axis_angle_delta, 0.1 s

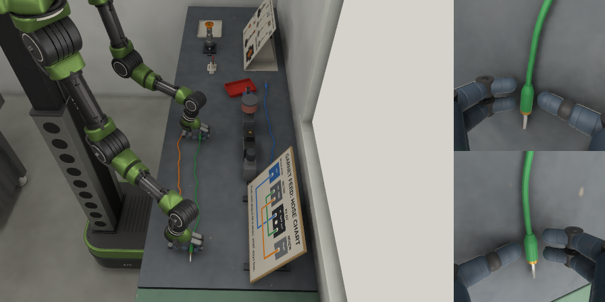R 441 -500 1, 34 -3 -94, 94 2 34, 22, tips 0 -17 125, 12 22 131, -12 22 131. L 433 54 1, 33 3 -94, -94 -1 -33, 22, tips 0 17 125, 12 -22 130, -12 -22 130. Base. Camera 574 -1093 1236, -1 66 -75, 100 2 1

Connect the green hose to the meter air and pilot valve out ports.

right position: 0.2 0.2 -0.8; rotation: 0.12 0.99 0.00 1.1; gripper: 1.9; thumb: 0.0 -0.1 0.5; index: 0.0 -0.5 0.0; middle: 0.0 -0.5 0.0
left position: 0.2 0.2 -0.8; rotation: 0.12 0.99 0.00 1.1; gripper: 1.9; thumb: 0.0 0.1 0.5; index: 0.0 0.5 0.0; middle: 0.0 0.5 0.0
base: 0.0 0.0 0.0
